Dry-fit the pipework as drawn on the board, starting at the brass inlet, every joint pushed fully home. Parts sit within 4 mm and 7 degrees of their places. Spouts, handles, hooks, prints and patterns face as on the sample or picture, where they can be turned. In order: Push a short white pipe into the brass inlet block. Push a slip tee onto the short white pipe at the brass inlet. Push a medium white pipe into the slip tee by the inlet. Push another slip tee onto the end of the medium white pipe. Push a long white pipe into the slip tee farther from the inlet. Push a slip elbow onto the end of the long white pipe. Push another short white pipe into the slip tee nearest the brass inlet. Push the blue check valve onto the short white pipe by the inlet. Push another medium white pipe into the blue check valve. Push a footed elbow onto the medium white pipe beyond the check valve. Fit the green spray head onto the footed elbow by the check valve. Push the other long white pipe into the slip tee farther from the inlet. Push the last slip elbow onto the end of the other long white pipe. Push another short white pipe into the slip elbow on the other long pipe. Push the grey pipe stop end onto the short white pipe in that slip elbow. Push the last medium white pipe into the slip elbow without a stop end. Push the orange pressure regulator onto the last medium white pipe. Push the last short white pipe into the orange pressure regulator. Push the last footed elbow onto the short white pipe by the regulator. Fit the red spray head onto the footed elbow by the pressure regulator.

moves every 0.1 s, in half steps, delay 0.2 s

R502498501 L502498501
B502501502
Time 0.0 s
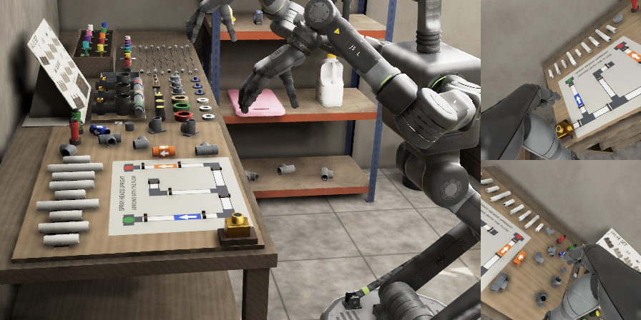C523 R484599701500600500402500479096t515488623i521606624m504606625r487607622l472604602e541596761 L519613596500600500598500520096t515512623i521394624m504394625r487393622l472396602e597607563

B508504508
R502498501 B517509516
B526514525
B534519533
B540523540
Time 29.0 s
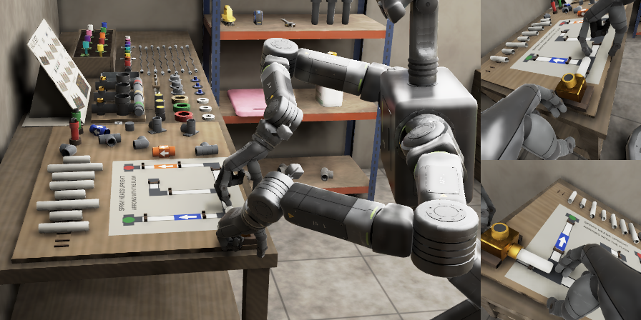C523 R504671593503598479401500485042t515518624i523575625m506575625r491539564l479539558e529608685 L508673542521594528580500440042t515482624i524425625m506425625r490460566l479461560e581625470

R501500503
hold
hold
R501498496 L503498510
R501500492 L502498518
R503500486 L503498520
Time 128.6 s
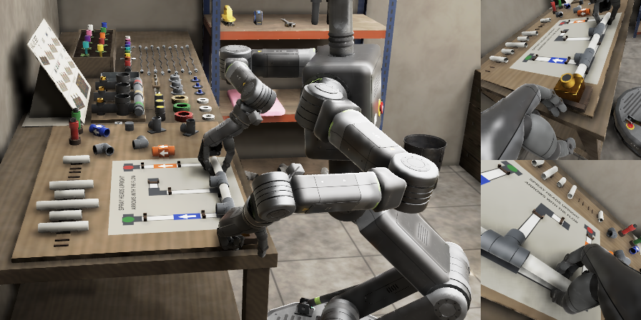C523 R489674645500600500401500490017t515531624i523563625m506564625r490540565l479539558e500622727 L508673543520594527581500441044t515483624i524424625m507424625r490460566l479461560e586634543

Ri500506500m500506500
Rt500498500i500504500
Rt500501500m501503500
Rt500503500
Rt501513498i500495499m500495499r500500498l500500499
Rt502524494i499488498m499488497r500500497l500500497
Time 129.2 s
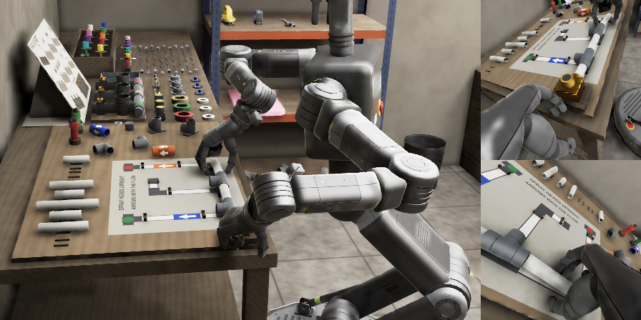C523 R489674645500600500401500490039t515520624i523574625m506574625r490540566l479539560e500622727 L508673543520594527581500441044t515483624i524424625m507424625r490460566l479461560e586634543

Rt503533488i498483496m499483494
Rt499489502i501503501m500503501r500500502l500500501
Rt499475506m500509504r500500502l500500502
Rt498469507i502511503m501512505r500500502
Rt500489502m500504501r500500501
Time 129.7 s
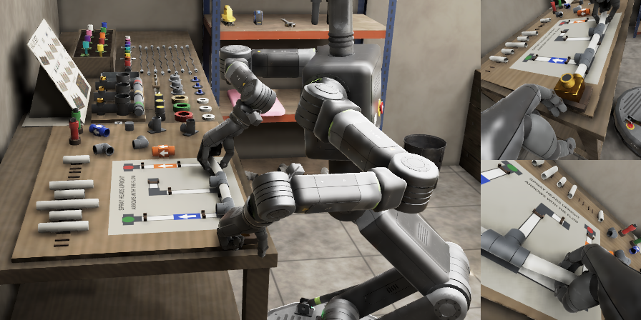C523 R489674645500600500401500490003t516545618i522562623m506563621r490540564l478539557e500622727 L508673543520594527581500441044t515483624i524424625m507424625r490460566l479461560e586634543

Ri500501500
R497496501
R497486503t500502500
R499484502t500502500m500499500
R503490503t500502500
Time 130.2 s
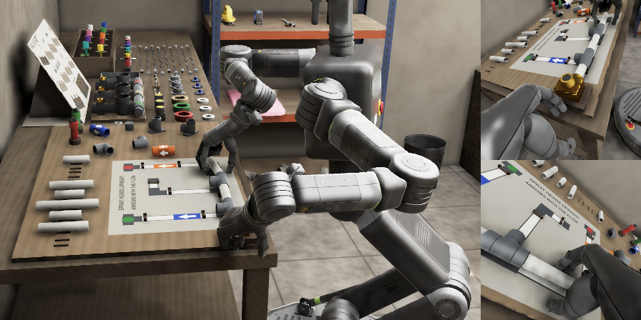C523 R489674645500600500401500490040t515518625i524573625m506573625r490540566l478539559e500622727 L508673543520594527581500441044t515483624i524424625m507424625r490460566l479461560e586634543

R505496504
R505498504
R501492503
R497482501
R495472502
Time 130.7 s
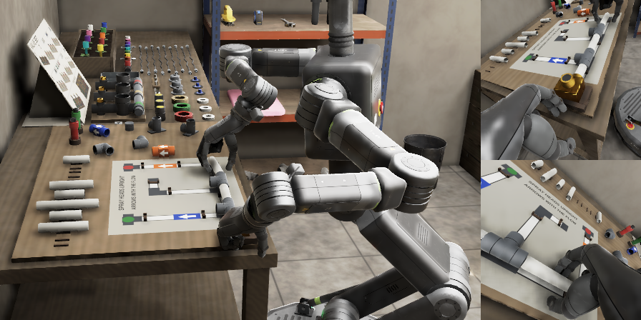C523 R490671645500600500401500490037t515521625i524572625m506572625r490540566l478539559e500621727 L508673543520594527581500441044t515483624i524424625m507424625r490460566l479461560e586634543

R495470502e501478498
R495476502
hold
hold
hold
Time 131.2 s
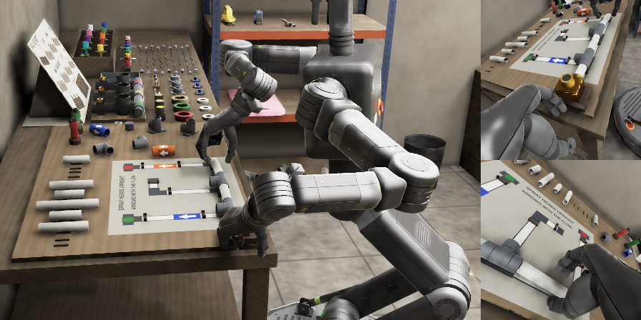C523 R489666645500600500401500490037t515521625i524572625m506572625r490540566l478539559e500618727 L508673543520594527581500441044t515483624i524424625m507424625r490460566l479461560e586634543

R500496500t500507499i500495500m500494500
R500492496t500513499i500489500m500489500
R501488485t500513500i500488500m500488500e499478478
R503486474500498500500t500504499i499498499m500498499e500462470
R505488459500496500500t502521492i498489496m500489495r500500498l501500499e502466460
R505490453500496500500t500502500i500497500m500497500r500501500l501500500
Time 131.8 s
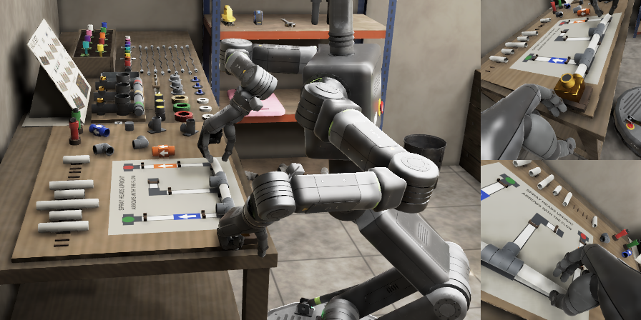C523 R490664644500600500401500490017t515531624i524563625m506563626r490540566l478539559e500616725 L508673543520594527581500441044t515483624i524424625m507424625r490460566l479461560e586634543

R507496447500496500500t501512496i499494499m500494498r500500499
R506500449t503524487i498487495m499488494r500501498l500500498
R504502455497496501500t499495502i500502501m500502501r500500501l500500501
R503504465t500497502i500500501m500501502r500500497l500500498
R501506479t499488505i501503502m500506504r500500502l500500502
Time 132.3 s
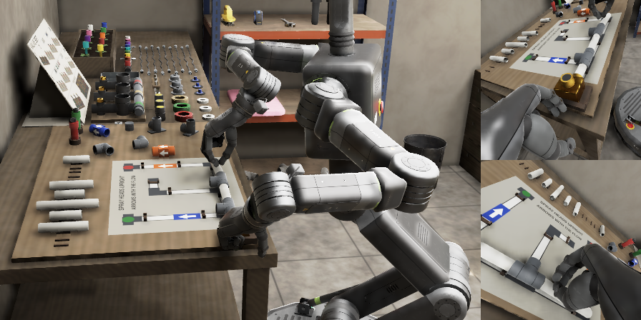C523 R491663631500600500401500487000t516547619i523555623m506554622r490540565l479539559e501612713 L508673543520594527581500441044t515483624i524424625m507424625r490460566l479461560e586634543

R501506492m500503502r500500501e501514485
Re500514494
hold
hold
hold
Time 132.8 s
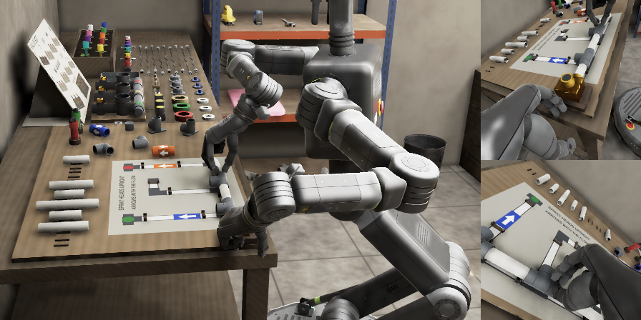C523 R492664625500600499401500485007t515536624i524558625m506558625r490540566l478539560e501614708 L508673543520594527581500441044t515483624i524424625m507424625r490460566l479461560e586634543

R498502506493486497500
R498504506485472494500
R497508507487476495500
R500510504
R500514500498498499500
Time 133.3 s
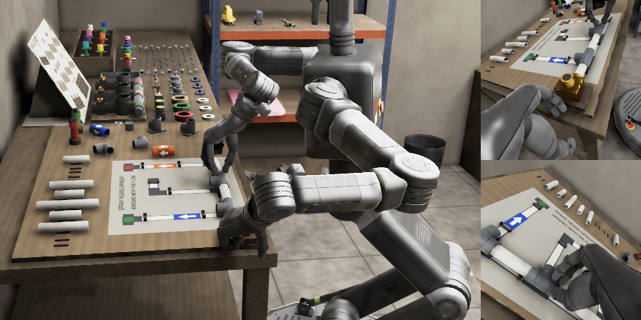C523 R492665626502600493404501474008t515536624i524558625m506558625r490540566l478539560e500616713 L508673543520594527581500441044t515483624i524424625m507424625r490460566l479461560e586634543

R500514500
R499510502
R499506504
R499510502
R499512502
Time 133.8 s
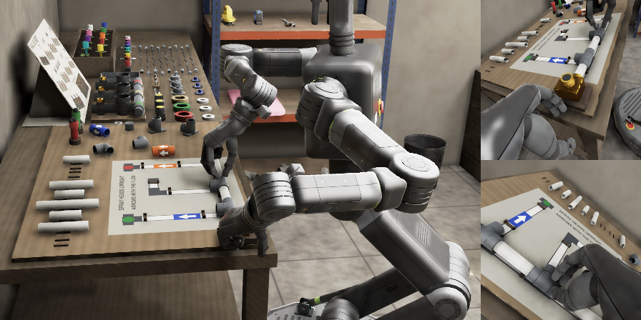C523 R492668626503600492404500472008t515536624i524558625m506558626r490540566l478539560e500619716 L508673543520594527580500441044t515483624i524424625m507424625r490460566l479461560e586634543

hold
hold
R501506503i501503501
R501500503
R500490504i501504501
R499480508
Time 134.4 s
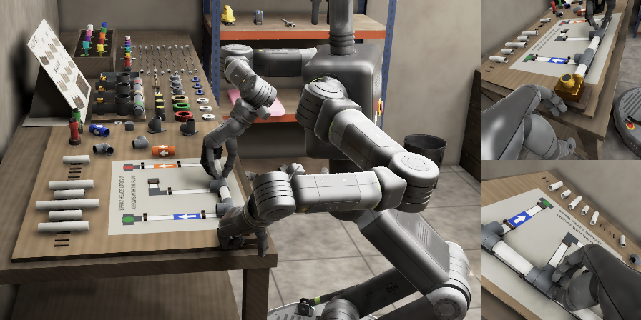C523 R492668626503600491404500472007t515535624i523557625m506558626r490540566l478539560e500619716 L508673543520594527581500441044t515483624i524424625m507424625r490460566l479461560e586634543

R499482508i500501501
Ri500499500
R499498504
hold
R499498504t500497500i500502500m500503500
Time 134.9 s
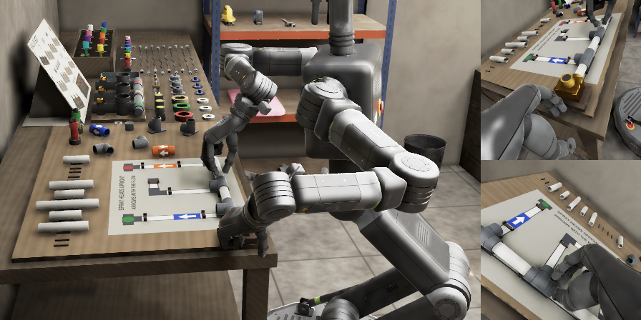C523 R492665626503600492404501472008t515535624i524559626m506558626r490540566l478539560e500618717 L508673543520594527581500441044t515483624i524424625m507424625r490460566l479461560e586634543

R499494508t500492500i500508500m500508500
R498490516498502499500t500487500i500513500m500513500
R499484536494504498500t500486500i500514500m500514500
R500482558490504498500e500484558
R499486583486506497500e505474589
R499492600482508496500e514488612
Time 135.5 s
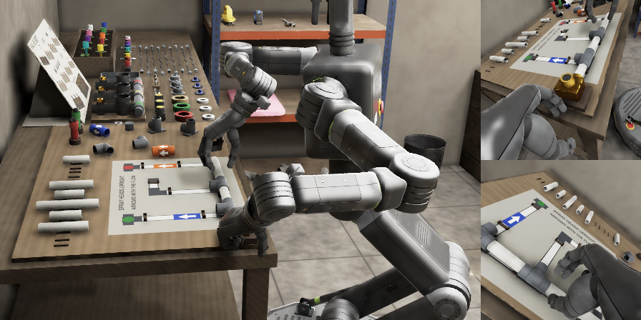C523 R492663631504599489404501473036t515522624i524573626m506573626r490540566l478539560e500618720 L508673543520594527581500441044t515483624i524424625m507424625r490460566l479461560e586634543

R501496611481510495500
R502504614481510495500
R502514610482510496500
R499526600484510496500e556558613
R499542570488506498500e549558580
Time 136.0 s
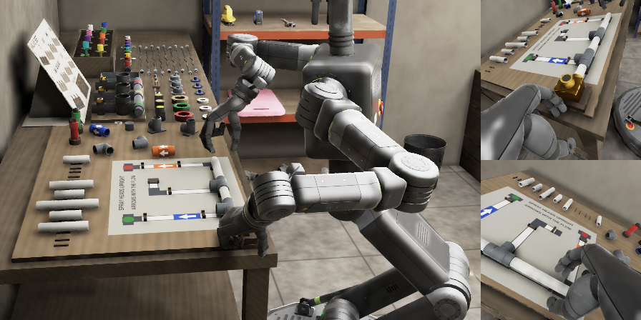C523 R493662657505596473402499481042t515519624i524575626m506575626r490540566l478539560e505618751 L508673544520594527581500441044t515483624i524424625m507424625r490460566l479461560e586634543

R501552539
R501544515498502499500
R498526506
hold
R499502504
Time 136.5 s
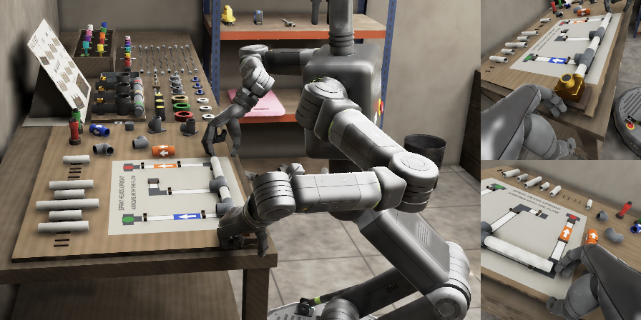C523 R493672669505594466401500485042t515519624i524575626m506575626r490540566l478539560e516631769 L508673543520594527581500441044t515483624i524424625m507424625r490460566l479461560e586634543

hold
R499500502
hold
R500502496501498498500 L497500507
R500502489 L496500511
R503502482 L499498515
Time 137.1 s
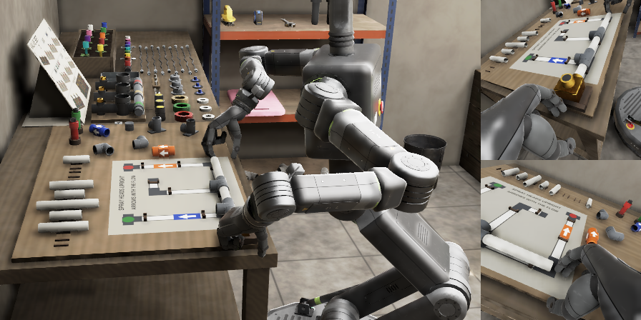C523 R493673669505594466401500486042t515519624i524575626m506575625r490540566l478539560e516632769 L508673543520594527581500441044t515483624i524424625m507424625r490460566l479461560e586634543

R505502476m501501500 L501498515i500498501
R506502479 L501498513i501496501
R504502482 L502498511i502494501
R504502484m500501501 L502498511i502492501
R504500482 Li503491501
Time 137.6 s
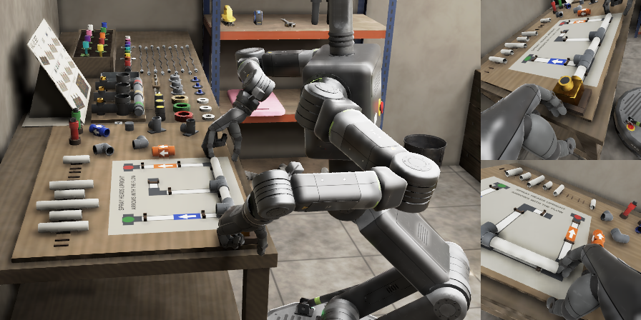C523 R493673665505594467401500486041t515519624i523575625m507575624r490540566l478539560e513632765 L508673545520594527581500441041t515483624i522429624m507424625r490460566l479461560e587634544

R506500483i502501500m500502501 L502500511i504489502
R506502485m500502501 Li504488502m500499500
R505502487 Li505487502
R505500487i503501500 Li505486501
R504500484 Li506485501
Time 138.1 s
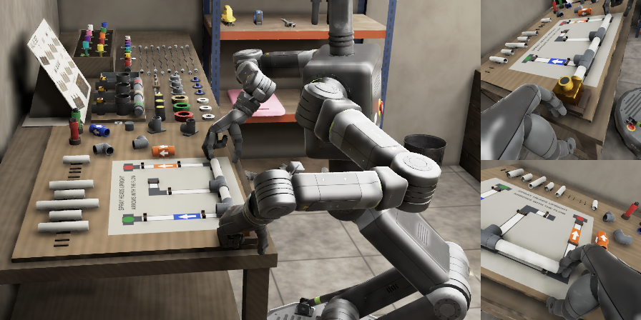C523 R494673662504594467401500486041t515518624i522575625m507575625r490540566l478539560e511633761 L508673545519594527581500442041t515483624i522429625m507424625r490460566l479461560e588634544

R504500482 L501500513i506484501
R508502479m500502501 L501500515503504499500i507483501
R509504476 L502500518i508481501
Ri506503501
R510506480i507503501m499502501 L502502518i509479500
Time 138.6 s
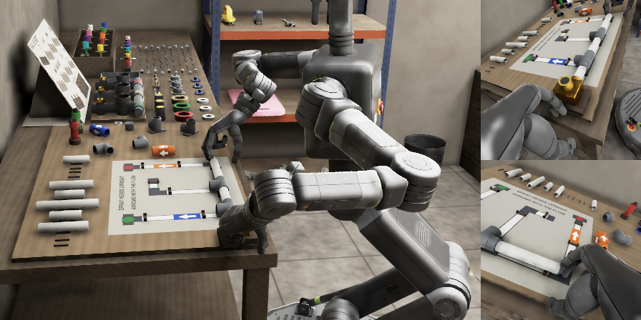C523 R493673661504594467401500488041t515518624i521574625m507575625r490540566l478539560e510633760 L508673545519594527582500442041t515483624i522430625m507423625r490460566l479461560e588634544

R510506480i508503501 Li509478500
Ri509504501 Li510476500
Li511475500
R509506482i510504501 Li511474500
R507506494m500503502e500496504 L503502510i511473499
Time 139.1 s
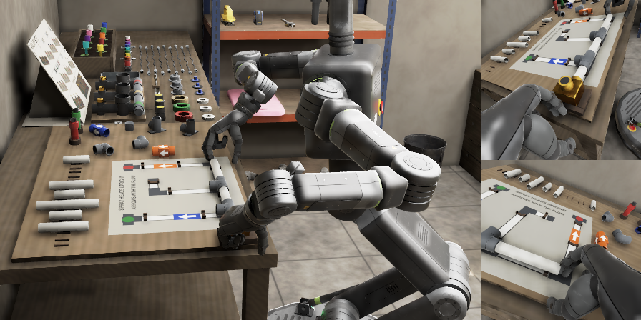C523 R493673661503594467401499489041t515518624i520574625m506575625r490540566l478539560e510633759 L508673545519594527582500443041t515483624i522429624m507423625r490460566l479461560e588634544

R505504508i510505501e508494518 L501502503i512473499
R504504518i509505501e514496526 L500502496i511473499
R499504525m499502501e517496530 L499500491
R498504523i505502500 L498496495
R496504518i501500500m499500500 L494494500i503484498
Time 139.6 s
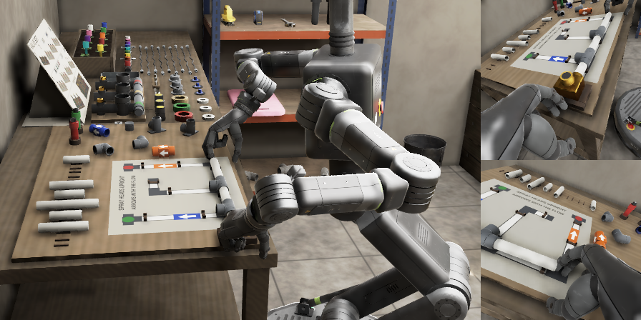C523 R494673663504594466401499486044t515518624i528577626m507577626r490540566l478539560e512633762 L509674542520594528581500442047t515483624i528419626m507423625r490460566l479461560e587634544

Ri496498500 Li501489499
Ri494497500m498499500 Li500492499
Ri494497499 Li500494499
Li499496500
Rm499499500 Li498498500
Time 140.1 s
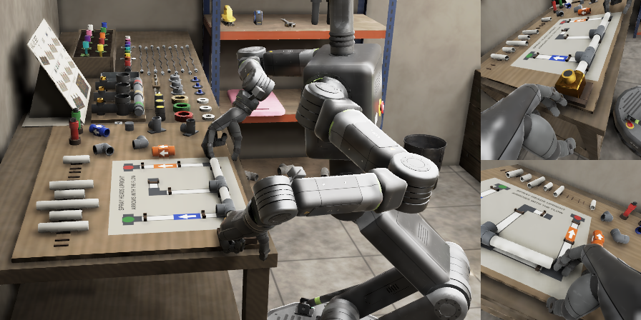C523 R493673665505594466401500485043t515518624i527576626m506577626r490540566l478539560e514632766 L509674541520594528581500441050t515483624i529413626m507423625r490460566l479461560e586634543

Li498499500
Li498501500
R500502504 Li498503500
Rm500499500 Li498505500
Li498507500
Lt500503500i499503499m500497500
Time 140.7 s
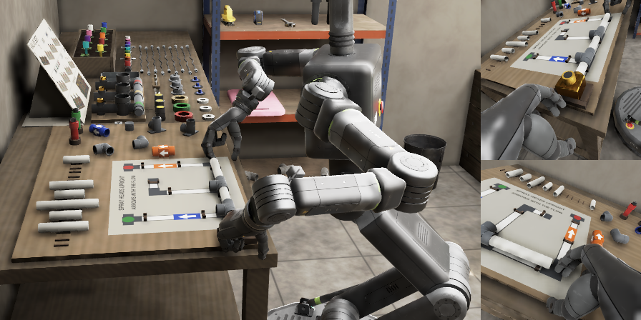C523 R493673666505594466401500485042t515518624i524575625m506576625r490540566l478539560e514632766 L508674542520594528580500441049t515483624i525415626m507423625r490460566l479461560e586634543

R499498504 L499494502t500508500i500496499m500491500
R498492506 L499486502t500512500i500490500m500488500
R494480515 L499468502
R492464527 L499448504
R484456549 L489430517497502501500i500499500e486484491
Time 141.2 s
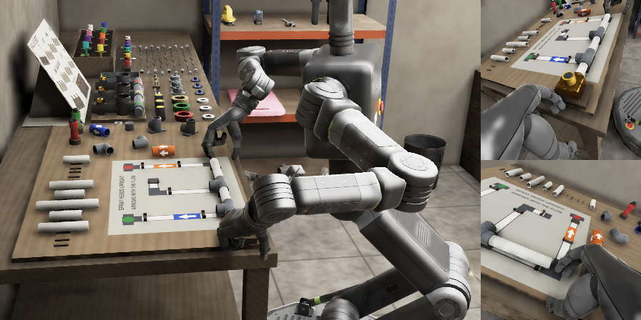C523 R493672666505594467401500485042t515518624i524575625m506575625r490540566l478539560e514631766 L508673542520594528580500441059t515490624i524416625m507415625r490460566l479461560e586634543

R475460572 L475420538497508501500e477486487
R466468590 L459428559497512503500e460486481
R466476598 L444450577497516503500e453484478
R464478597 L435470589497520503500e441486476
R466484596 L433484593497520503500
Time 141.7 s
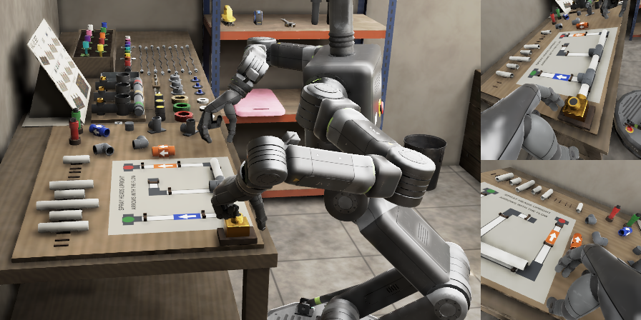C523 R489664680506594467401500485042t515518624i524575625m506575625r490540566l478539560e523625779 L504657548520595525578500437069t515496624i524411626m507411625r490460566l479461560e582630541

R470488587 L433492593496520505500
R475488572 L434496591495520507500
R483492551 L433500593495520507500
R488496532e521492512 L433500593496520505500
R494498515 L433498593496520505500
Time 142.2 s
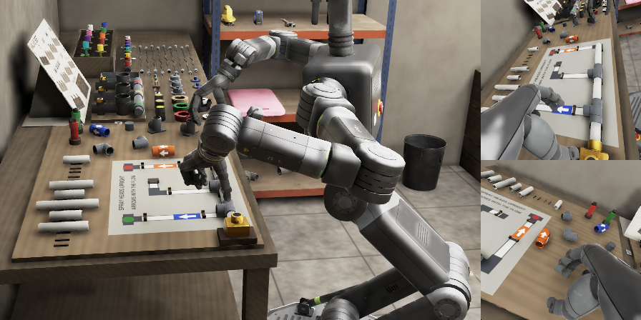C523 R481659703506594467401500485042t515518624i524575625m506575625r490540566l478539560e540623793 L487652571521596518565500424069t515496624i524411626m507411625r490460566l479461560e564626535

L434498591496518505500
R501500503 L436498591497518507500
R501500503 L436496591497520507500
L436498591497520507500
L436498591497520507500
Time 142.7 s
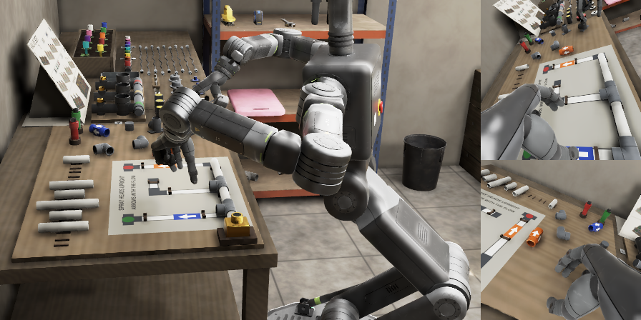C523 R479659707506594467401500485042t515518624i524575625m506575625r490540566l478539560e543621794 L470653594519598511550499414069t515496624i524411626m507411625r490460566l479461560e538621534

L436498591497520507500
L436498591497520507500
L436498591499518508500e403480554
L437496590499518508500e409480562
L437494590499520508500
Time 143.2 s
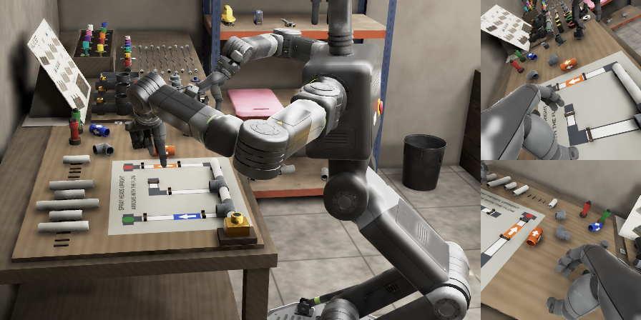C523 R479659707506594467401501485042t515518624i524575625m506575625r490540566l478539560e543621794 L453653618515599505533499406069t515496624i524411626m507411625r490460566l479461560e510618544

L440498591498520506500
L439498590499520508500
L439498590499520508500
L439498590499520508500e435492595
L439498588499520508500e441492602
